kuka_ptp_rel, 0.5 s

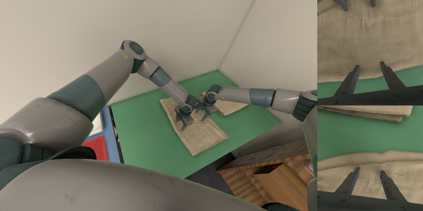R joints 78 31 -112 92 -103 63 116, 599 -183 29, 1 0 -100, -77 -64 0, 64. L joints 86 2 -125 99 -101 56 51, 481 -45 36, 0 1 -100, -77 -64 0, 64. Torso joints 803. Base. Head 14 54. Camera 127 16 737, 56 14 -82, 25 -97 0

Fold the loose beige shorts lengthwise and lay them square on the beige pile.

R: PTP_REL {A1 -0.54, A2 0.16, A3 -0.17, A4 0.27, A5 -0.73, A6 -0.50, A7 0.00}
L: PTP_REL {A1 -1.12, A2 -0.51, A3 -0.29, A4 -1.29, A5 -0.54, A6 -0.28, A7 -0.20}
